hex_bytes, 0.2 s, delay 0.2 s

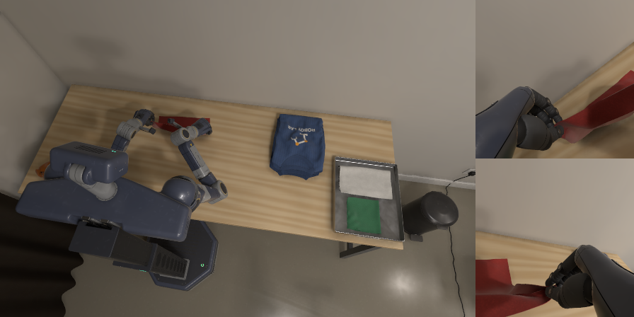R -193 1249 748, 3 97 24, 66 -20 73, 0, tips 15 40 125, 21 51 126, 3 48 126, -13 47 121, -28 49 109. L -467 1249 796, 3 97 25, -18 25 -95, 0, tips 16 -43 124, 21 -58 124, 4 -51 126, -13 -50 122, -28 -51 109. Base. Camera 1460, -1 91 42, 100 1 0

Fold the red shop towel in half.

7136BD89B8457C47FAFF380080080080080080080080080080080080080080080081598E88C7AC81B7F7FFF800800800800800800800800800800800800800800800800800800
